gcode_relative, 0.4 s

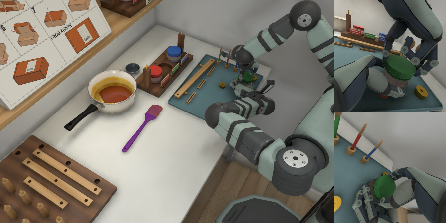R 447 -237 69, -1 -1 -100, -17 -99 2, 55, tips 9 6 104, 21 74 106, 5 75 105, -9 35 48. L 449 -234 27, 40 -83 -40, -90 -43 -1, 62, tips 12 0 105, 20 -78 107, 6 -72 106, -9 -37 47. Base. Camera 61 754 971, 42 -50 -76, -74 -67 3

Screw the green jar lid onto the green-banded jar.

T1 G91 G1 X0.0 Y0.8 Z-0.8 A0.3 B-0.1 C-10.7 S40.6
T1 M100 (thumb) 1.9 0.1 -0.2
T1 M100 (ring) 0.0 1.7 -1.6
T2 G91 G1 X0.0 Y0.0 Z0.0 A0.0 B0.0 C0.0 S47.2
